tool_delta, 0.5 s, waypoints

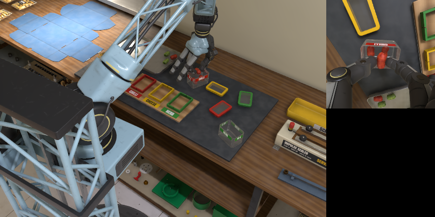R 152 1025 1290, -2 100 -1, -87 -2 -50, 16, tips 0 -20 176, 30 116 164, 0 19 178, -30 116 165. Base. Camera 1119, 0 70 71, 100 0 0

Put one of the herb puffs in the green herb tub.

R500500500500500500510t500495500i500503497m500504500r500503498 B500500500
